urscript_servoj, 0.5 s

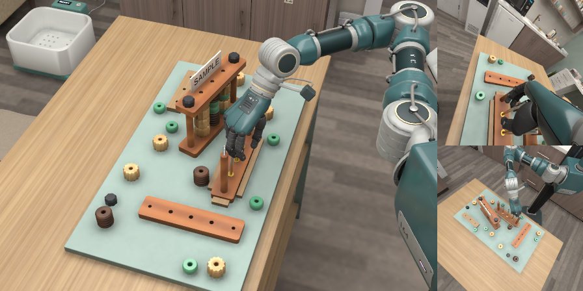R joints 88 118 -87 131 106 -56 -24, 315 -361 133, -1 0 -100, 85 53 0, 30, tips 15 24 125, 24 69 126, 6 70 126, -10 40 66, -22 39 59. Torso joints 620. Base. Camera 553 494 1064, -14 -68 -72, -98 20 0
servoj([1.5322, 2.0593, -1.5108, 2.2784, 1.8428, -0.9813, -0.4119])
rq_move(175)
set_thumb([0.015, 0.024, 0.125])
set_index([0.024, 0.069, 0.126])
set_middle([0.006, 0.070, 0.126])
set_ring([-0.010, 0.040, 0.066])
set_little([-0.022, 0.039, 0.059])
set_torso([0.620])
set_base([0.000, 0.000, 0.0000])

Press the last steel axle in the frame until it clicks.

servoj([1.5724, 2.0571, -1.4944, 2.2764, 1.8530, -1.0306, -0.3961])
set_middle([0.006, 0.071, 0.125])
set_ring([-0.010, 0.041, 0.067])
set_little([-0.021, 0.039, 0.059])
set_base([0.000, 0.000, 0.0001])
